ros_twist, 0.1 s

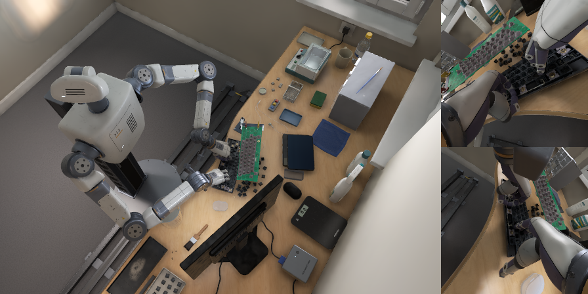R 482 63 31, -1 -3 -100, 39 92 -3, 96, tips 15 -12 123, 21 106 124, 5 109 123, -13 107 122, -28 104 102. L 464 197 13, 0 1 -100, -97 -25 0, 0, tips 17 -41 107, 19 -54 109, 7 -46 62, -10 -42 56, -22 -42 51. Base. Camera 807 -446 1568, -22 40 -89, 91 42 -3

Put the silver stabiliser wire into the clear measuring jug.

right_twist: {linear: {x: 0.000, y: 0.000, z: 0.000}, angular: {x: 0.00, y: 0.00, z: 0.00}}
right_gripper: {position: 0.096}
right_thumb: {thumb_x: 0.000, thumb_y: 0.000, thumb_z: 0.000}
right_index: {index_x: 0.000, index_y: 0.000, index_z: 0.000}
right_middle: {middle_x: -0.009, middle_y: -0.005, middle_z: 0.005}
right_ring: {ring_x: 0.000, ring_y: 0.000, ring_z: 0.000}
right_little: {little_x: 0.000, little_y: 0.000, little_z: 0.000}
left_twist: {linear: {x: 0.003, y: 0.006, z: 0.012}, angular: {x: 0.00, y: 0.00, z: 0.00}}
left_gripper: {position: 0.000}
left_thumb: {thumb_x: 0.000, thumb_y: 0.000, thumb_z: 0.000}
left_index: {index_x: 0.000, index_y: 0.000, index_z: 0.000}
left_middle: {middle_x: 0.000, middle_y: 0.000, middle_z: 0.000}
left_ring: {ring_x: 0.000, ring_y: 0.000, ring_z: 0.000}
left_little: {little_x: 0.000, little_y: 0.000, little_z: 0.000}
cmd_vel: {linear: {x: 0.000, y: 0.000}, angular: {z: 0.00}}
